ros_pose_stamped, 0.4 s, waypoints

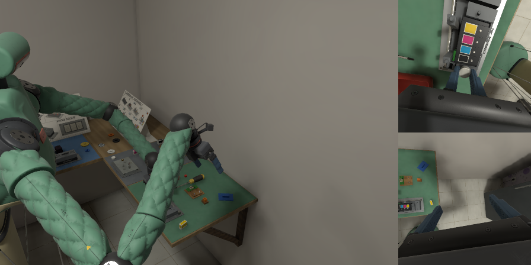R 723 -407 494, 48 -12 -87, 32 -90 30, 110. L 625 22 60, 0 -1 -100, -98 -22 0, 25. Base. Camera 286 -1253 1177, 37 79 -49, 92 -40 4
right_pose: {position: {x: 0.7226, y: -0.4074, z: 0.4938}, orientation: {x: 0.947, y: 0.198, z: 0.228, w: 0.111}}
right_gripper: {position: 0.1100}
left_pose: {position: {x: 0.6251, y: 0.0216, z: 0.0598}, orientation: {x: 0.781, y: -0.624, z: 0.002, w: 0.003}}
left_gripper: {position: 0.0248}
base: {forward: 0.0000, left: 0.0000, turn_left: 0.000}

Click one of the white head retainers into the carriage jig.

right_pose: {position: {x: 0.7231, y: -0.4086, z: 0.4931}, orientation: {x: 0.947, y: 0.198, z: 0.228, w: 0.111}}
left_pose: {position: {x: 0.6257, y: 0.0208, z: 0.0579}, orientation: {x: 0.782, y: -0.624, z: 0.001, w: 0.000}}
left_gripper: {position: 0.0000}
base: {forward: -0.0001, left: -0.0001, turn_left: 0.000}
